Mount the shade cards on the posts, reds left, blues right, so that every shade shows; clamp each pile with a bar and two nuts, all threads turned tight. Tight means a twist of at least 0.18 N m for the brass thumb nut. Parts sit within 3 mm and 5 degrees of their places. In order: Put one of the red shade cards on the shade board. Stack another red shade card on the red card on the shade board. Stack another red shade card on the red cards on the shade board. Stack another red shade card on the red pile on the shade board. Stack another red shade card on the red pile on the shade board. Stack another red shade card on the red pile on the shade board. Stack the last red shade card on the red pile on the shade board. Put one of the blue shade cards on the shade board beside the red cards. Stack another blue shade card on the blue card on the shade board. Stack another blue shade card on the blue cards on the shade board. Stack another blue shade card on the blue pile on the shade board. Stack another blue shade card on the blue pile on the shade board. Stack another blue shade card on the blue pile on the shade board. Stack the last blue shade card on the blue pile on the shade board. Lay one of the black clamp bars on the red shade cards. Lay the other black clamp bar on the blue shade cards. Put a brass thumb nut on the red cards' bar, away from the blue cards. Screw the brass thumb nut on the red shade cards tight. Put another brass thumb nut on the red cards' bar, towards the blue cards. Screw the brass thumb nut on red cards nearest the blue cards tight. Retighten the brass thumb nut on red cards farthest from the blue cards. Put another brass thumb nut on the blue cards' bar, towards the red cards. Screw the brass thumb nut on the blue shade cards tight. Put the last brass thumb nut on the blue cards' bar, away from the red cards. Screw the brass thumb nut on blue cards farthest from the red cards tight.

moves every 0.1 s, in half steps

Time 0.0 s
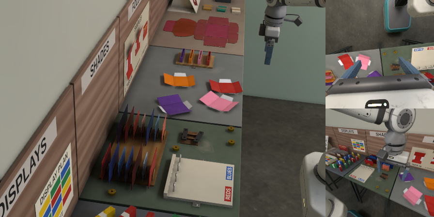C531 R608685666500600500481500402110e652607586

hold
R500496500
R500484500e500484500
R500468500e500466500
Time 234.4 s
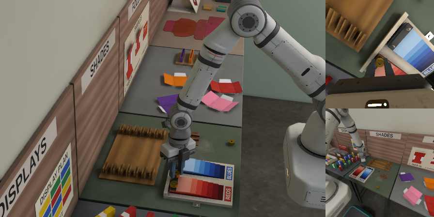C531 R524756574500600500588500547024e565614573

R499498498500614500500
R499498498500614500500
R499498498501614502500
R499498498501614502500
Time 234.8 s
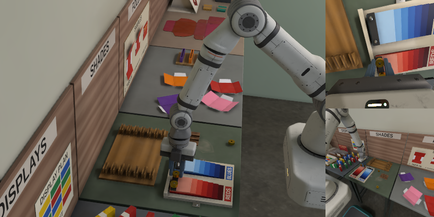C531 R525757574500600500594500466024e565614573

R499498498499616503500
R497498499499616503500
R497498499500614500500
R497498499500614500500
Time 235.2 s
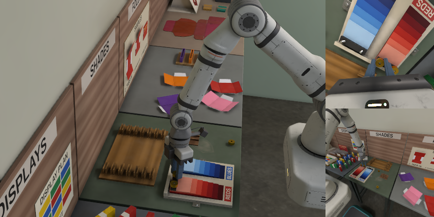C531 R525757574500600500547500412023e565614573

R497498499501614502500
R497498499501614502500
R496498500501614502500
R496498500500616500500
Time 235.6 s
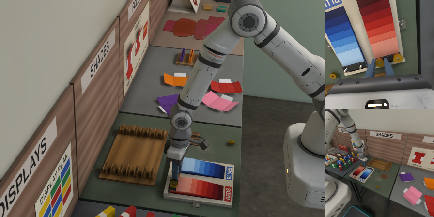C531 R525757574500600500457500410023e565614573

R496498500500616500500
R497498502500614500500
R497498502501614502500
R497498502500614500500
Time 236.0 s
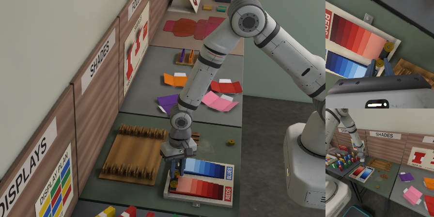C531 R525757573500600500404500472023e565614573

R498498501500614500500
R498498501500614500500
R499498503500616500500
R499498503500616500500
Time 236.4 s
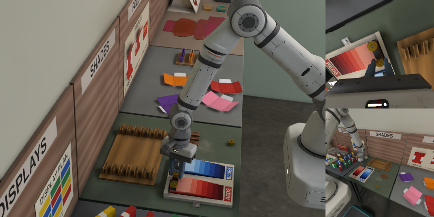C531 R524757573499600500415500553023e565614573

R499498503500614500500
R501498502500614500500
R501498502500608500510
R501498502500568500509
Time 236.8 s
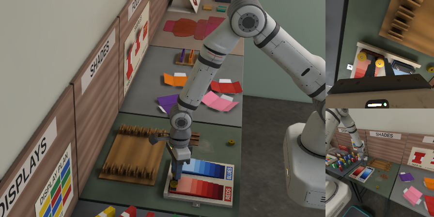C531 R524757574499600500477500597029e565614573

R500498500500526500500
R500500500
hold
hold
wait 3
